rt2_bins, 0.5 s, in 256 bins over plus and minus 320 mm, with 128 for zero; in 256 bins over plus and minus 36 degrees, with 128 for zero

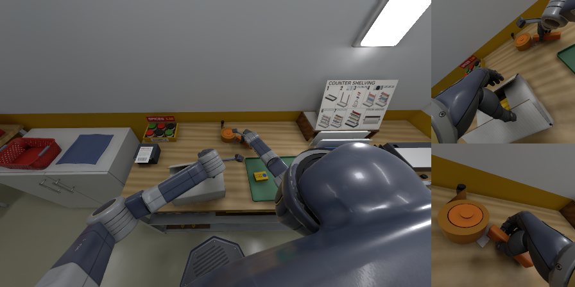R 574 -506 34, 30 10 -95, 60 -79 11, 19, tips 15 31 124, 21 68 125, 4 62 126, -12 60 122, -27 62 109. L 411 -192 194, 0 0 -100, -95 32 0, 87, tips 15 4 124, 22 -98 125, 4 -98 125, -13 -99 122, -28 -99 105. Base. Head -29 51. Camera 101 -40 781, 55 -31 -78, -49 -87 0

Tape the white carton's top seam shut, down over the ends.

0 129 128 139 129 126 128 245 128 129 128 128 126 128 128 127 127 128 127 128 128 127 128 128 128 128 128 128 128 23 128 128 128 128 128 128 128 128 128 128 128 128 128 128 128 128 128 128 128 128
